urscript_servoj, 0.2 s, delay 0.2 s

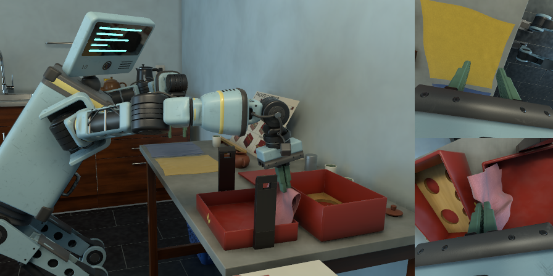R joints -30 127 53 49 113 -77 80, 627 -588 122, 22 -1 -98, -98 0 -22, 3. L joints 133 20 -81 100 101 -100 -8, 470 42 142, 0 1 -100, -100 0 0, 50. Torso joints 302. Base. Camera 141 -1481 479, 28 93 -22, 96 -29 1
servoj([-0.5169, 2.2093, 0.9273, 0.8475, 1.9713, -1.3442, 1.3949]) # right
rq_move(248) # right
servoj([2.3206, 0.3420, -1.4209, 1.7492, 1.7570, -1.7487, -0.1315]) # left
rq_move(138) # left
set_torso([0.302])
set_base([0.000, 0.000, 0.0000])

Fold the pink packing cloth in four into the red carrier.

servoj([-0.4498, 2.0953, 0.9039, 1.0353, 1.9192, -1.2896, 1.4662]) # right
rq_move(251) # right
set_base([0.000, 0.000, -0.0001])
